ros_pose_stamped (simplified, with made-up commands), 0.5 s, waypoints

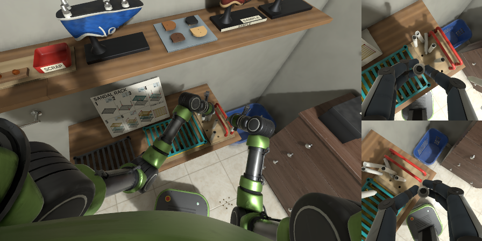R 526 -223 260, 42 -18 -89, -35 -94 2, 9, tips 0 -13 144, 12 10 144, -12 15 146. L 581 -52 257, 46 -5 -89, -12 -99 -1, 8, tips 0 11 143, 12 -14 145, -12 -14 146. Base. Camera 99 9 984, 48 7 -87, 15 -99 0
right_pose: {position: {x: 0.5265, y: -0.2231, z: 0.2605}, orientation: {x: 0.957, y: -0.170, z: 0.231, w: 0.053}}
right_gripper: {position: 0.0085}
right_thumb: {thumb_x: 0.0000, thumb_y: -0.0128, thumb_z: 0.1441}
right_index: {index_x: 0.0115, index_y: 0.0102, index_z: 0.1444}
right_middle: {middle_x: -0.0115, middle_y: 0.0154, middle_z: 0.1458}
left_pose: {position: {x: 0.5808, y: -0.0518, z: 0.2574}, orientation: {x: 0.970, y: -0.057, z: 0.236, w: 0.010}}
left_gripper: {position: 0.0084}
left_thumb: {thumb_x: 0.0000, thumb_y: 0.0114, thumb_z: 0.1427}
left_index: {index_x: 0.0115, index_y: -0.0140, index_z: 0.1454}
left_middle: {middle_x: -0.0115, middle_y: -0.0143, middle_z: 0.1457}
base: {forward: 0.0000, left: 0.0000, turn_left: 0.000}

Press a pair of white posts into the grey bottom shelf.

right_pose: {position: {x: 0.5279, y: -0.2223, z: 0.2580}, orientation: {x: 0.957, y: -0.169, z: 0.230, w: 0.053}}
right_gripper: {position: 0.0000}
right_thumb: {thumb_x: 0.0000, thumb_y: 0.0047, thumb_z: 0.1367}
right_index: {index_x: 0.0115, index_y: -0.0025, index_z: 0.1379}
right_middle: {middle_x: -0.0115, middle_y: -0.0072, middle_z: 0.1351}
left_pose: {position: {x: 0.5812, y: -0.0348, z: 0.2582}, orientation: {x: 0.971, y: -0.033, z: 0.235, w: 0.001}}
left_gripper: {position: 0.0000}
left_thumb: {thumb_x: 0.0000, thumb_y: -0.0218, thumb_z: 0.1209}
left_index: {index_x: 0.0115, index_y: 0.0160, index_z: 0.1285}
left_middle: {middle_x: -0.0115, middle_y: 0.0174, middle_z: 0.1276}
base: {forward: -0.0003, left: -0.0003, turn_left: 0.000}
